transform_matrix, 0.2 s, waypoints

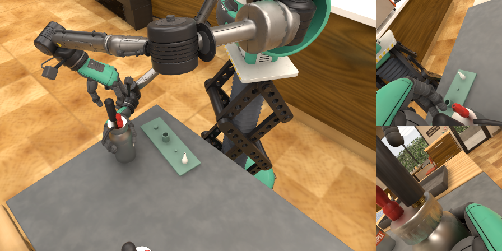R 459 201 92, -29 92 -26, 95 30 1, 48, tips 15 13 123, 20 76 125, 5 78 124, -11 82 121, -27 86 108. L 472 168 244, 1 1 -100, 99 -15 1, 35, tips 15 -20 124, 24 -71 126, 6 -69 126, -10 -41 62, -22 -39 56. Base. Camera 355 781 794, -12 -66 -74, -98 18 1
right matrix: -0.088 0.954 -0.286 0.459 0.249 0.299 0.921 0.201 0.965 0.010 -0.263 0.092; gripper: 0.048; thumb: 0.015 0.013 0.123; index: 0.020 0.076 0.125; middle: 0.005 0.078 0.124; ring: -0.011 0.082 0.121; little: -0.027 0.086 0.108
left matrix: 0.154 0.988 0.012 0.472 0.988 -0.154 0.011 0.168 0.013 0.010 -1.000 0.244; gripper: 0.035; thumb: 0.015 -0.020 0.124; index: 0.024 -0.071 0.126; middle: 0.006 -0.069 0.126; ring: -0.010 -0.041 0.062; little: -0.022 -0.039 0.056
base: 0.000 0.000 0.000

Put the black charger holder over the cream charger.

right matrix: -0.078 0.957 -0.279 0.459 0.251 0.290 0.924 0.201 0.965 0.002 -0.263 0.090; gripper: 0.034; thumb: 0.017 0.054 0.113; index: 0.020 0.054 0.120; middle: 0.005 0.064 0.120; ring: -0.011 0.074 0.121; little: -0.026 0.084 0.109
left matrix: -0.629 0.777 0.011 0.475 0.777 0.629 0.000 0.169 -0.007 0.008 -1.000 0.246; gripper: 0.040; thumb: 0.015 -0.019 0.124; index: 0.024 -0.074 0.126; middle: 0.006 -0.073 0.125; ring: -0.010 -0.040 0.065; little: -0.021 -0.039 0.059
base: 0.000 0.000 -0.001
